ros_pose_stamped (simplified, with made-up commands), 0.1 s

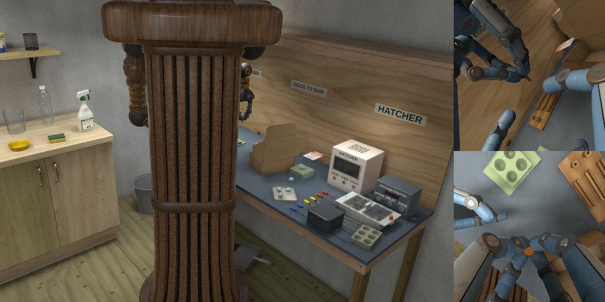R 576 -276 1077, 0 0 -100, -78 -63 0, 10, tips 0 -15 178, 14 0 178, 1 15 179, -16 0 179. L 585 -208 1043, -12 -99 0, -99 12 1, 63, tips 0 39 167, 110 0 179, 0 -44 176, -129 0 171. Base. Camera -1605 -22 1858, 91 -7 -42, -6 -100 3
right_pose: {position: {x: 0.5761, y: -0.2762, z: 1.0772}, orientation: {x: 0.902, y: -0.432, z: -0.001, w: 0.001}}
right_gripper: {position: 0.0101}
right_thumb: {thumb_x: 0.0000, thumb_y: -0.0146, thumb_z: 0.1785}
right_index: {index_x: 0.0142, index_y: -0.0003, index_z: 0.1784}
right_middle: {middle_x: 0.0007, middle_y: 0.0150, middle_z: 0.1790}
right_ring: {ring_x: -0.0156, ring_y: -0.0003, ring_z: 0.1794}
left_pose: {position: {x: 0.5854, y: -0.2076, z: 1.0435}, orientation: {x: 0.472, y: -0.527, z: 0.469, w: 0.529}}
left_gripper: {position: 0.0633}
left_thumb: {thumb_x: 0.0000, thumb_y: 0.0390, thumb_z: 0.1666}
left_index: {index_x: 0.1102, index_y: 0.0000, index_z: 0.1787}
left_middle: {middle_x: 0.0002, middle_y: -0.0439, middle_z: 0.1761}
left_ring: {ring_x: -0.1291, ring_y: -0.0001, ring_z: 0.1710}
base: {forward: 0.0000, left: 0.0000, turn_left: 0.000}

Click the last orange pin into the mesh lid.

right_pose: {position: {x: 0.5563, y: -0.3300, z: 1.0827}, orientation: {x: 0.913, y: -0.408, z: 0.001, w: 0.001}}
right_gripper: {position: 0.0000}
right_thumb: {thumb_x: 0.0000, thumb_y: -0.0036, thumb_z: 0.1715}
right_index: {index_x: -0.0018, index_y: 0.0007, index_z: 0.1694}
right_middle: {middle_x: -0.0014, middle_y: -0.0021, middle_z: 0.1697}
right_ring: {ring_x: 0.0031, ring_y: 0.0000, ring_z: 0.1687}
left_pose: {position: {x: 0.5882, y: -0.1838, z: 1.0437}, orientation: {x: 0.471, y: -0.528, z: 0.467, w: 0.530}}
left_gripper: {position: 0.0830}
left_thumb: {thumb_x: 0.0000, thumb_y: 0.0527, thumb_z: 0.1727}
left_index: {index_x: 0.1104, index_y: 0.0000, index_z: 0.1789}
left_middle: {middle_x: 0.0002, middle_y: -0.0519, middle_z: 0.1781}
left_ring: {ring_x: -0.1286, ring_y: -0.0001, ring_z: 0.1707}
